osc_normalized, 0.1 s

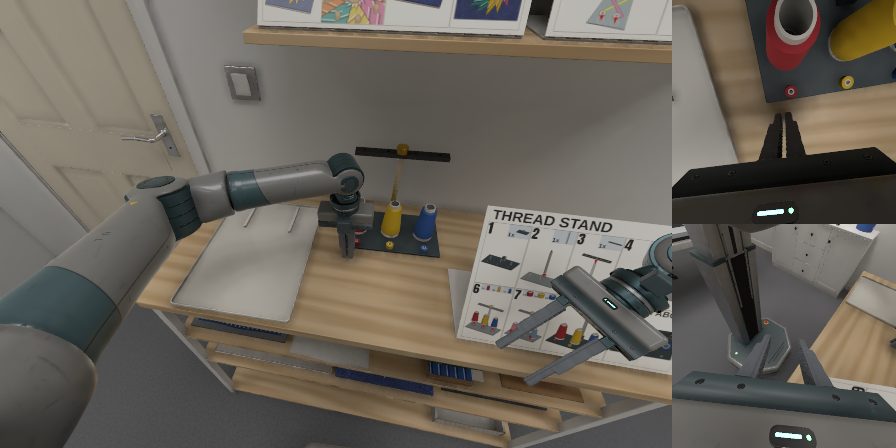R 332 -270 146, -35 69 -64, 89 45 0, 49. L 625 26 23, 0 -6 -100, -5 -100 6, 7. Base. Head 6 45. Camera 137 6 626, 70 7 -71, 10 -99 0

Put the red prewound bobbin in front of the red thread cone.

[0.000, 0.000, 0.000, 0.000, 0.000, 0.000, 0.24, 0.134, 0.143, 0.007, -0.011, 0.007, -0.005, 1.00, 0.000, 0.000, 0.000, 0.000, 0.000]
